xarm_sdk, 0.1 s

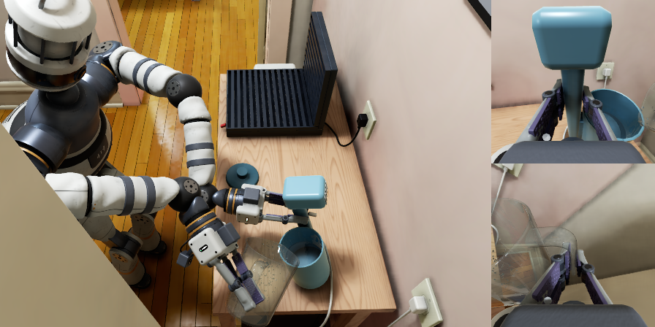R 612 -301 979, 74 -57 -36, -15 -66 73, 9. L 667 -56 912, 99 12 -1, 12 -99 1, 28. Camera 667 -494 1654, -18 58 -80, 96 29 0
right.set_servo_cartesian([612.4, -301.2, 978.9, 116.1, -35.2, 36.8])
right.set_gripper_position(60)
left.set_servo_cartesian([667.5, -55.6, 912.0, 140.6, -89.1, 46.1])
left.set_gripper_position(197)

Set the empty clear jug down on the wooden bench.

right.set_servo_cartesian([586.9, -306.8, 955.9, 125.8, -42.2, 23.7])
right.set_gripper_position(0)
left.set_servo_cartesian([677.3, -53.7, 912.0, 185.3, -86.1, 0.9])
left.set_gripper_position(0)
